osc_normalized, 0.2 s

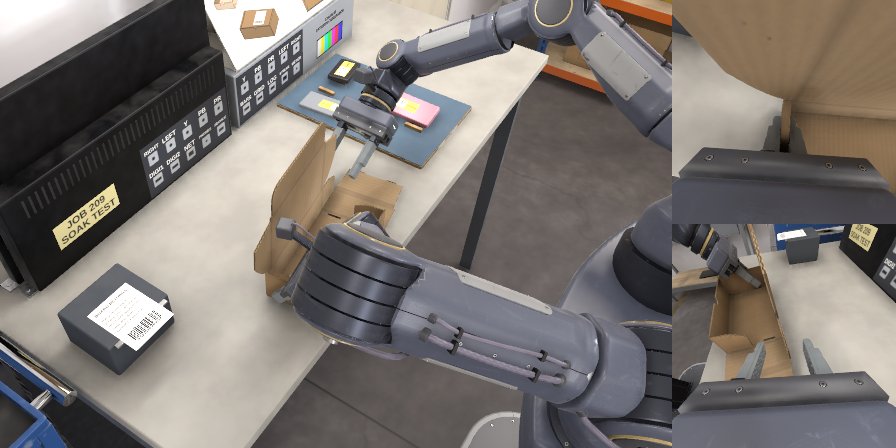R 628 -103 67, 2 84 -53, 100 -5 -3, 53. L 562 167 26, 57 10 -81, 17 -99 0, 9. Base. Camera 167 661 875, 35 -58 -74, -84 -55 3

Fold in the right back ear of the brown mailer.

[0.102, -0.047, -0.029, -0.161, 0.004, -0.225, 0.63, 0.000, 0.000, 0.000, 0.000, 0.000, 0.000, 1.00, 0.000, 0.000, 0.000]
